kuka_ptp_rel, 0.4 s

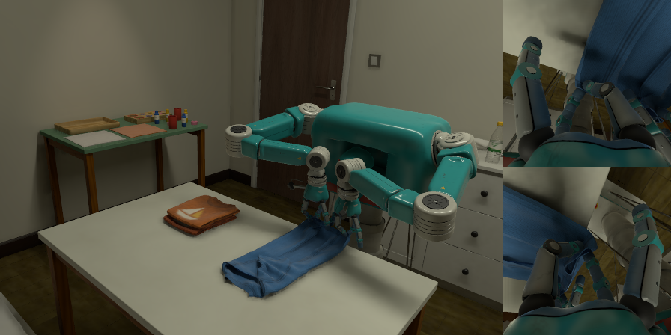R joints 79 32 -79 131 79 -87 -44, 255 -65 49, -3 2 -100, -93 36 4, 0, tips 0 -16 122, 76 0 122, 0 -2 123, -76 0 122. L joints 72 29 -72 127 -103 97 88, 270 65 47, -3 2 -100, 93 -37 -4, 0, tips 0 1 122, 76 0 122, 0 -13 122, -75 0 122. Torso joints 376. Base. Camera 1293 643 655, -67 -66 -33, -71 71 3

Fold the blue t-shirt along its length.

R: PTP_REL {A1 3.14, A2 -0.28, A3 3.10, A4 2.57, A5 4.06, A6 -2.15, A7 3.35}
R: GRIP(0.0)
L: PTP_REL {A1 3.98, A2 0.74, A3 2.01, A4 2.40, A5 4.43, A6 0.14, A7 3.21}
